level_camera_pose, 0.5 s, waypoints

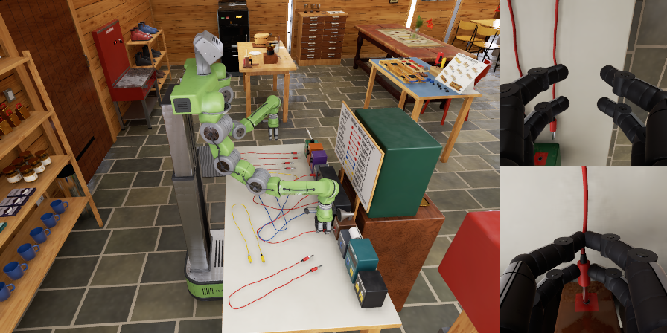R 310 1073 997, 1 100 0, -2 0 100, 0, tips 19 -3 145, 18 6 147, -18 11 145, -18 -11 145. L 128 1014 1782, 0 100 0, -5 0 100, 30, tips 18 23 147, 18 -23 147, -18 -23 147, -18 23 147. Base. Camera 1918, -1 57 82, 100 3 0
R577768499501600500498500600000t500500500i500500500m500500500r500500500 L532754696500600500495500600030t500500500i500500500m500500500r500500500 B500500500

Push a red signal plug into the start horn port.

R580768499501600500497500600000t500531477i500454461m500456467r500545465 L532754696500600500495500600029t500500501
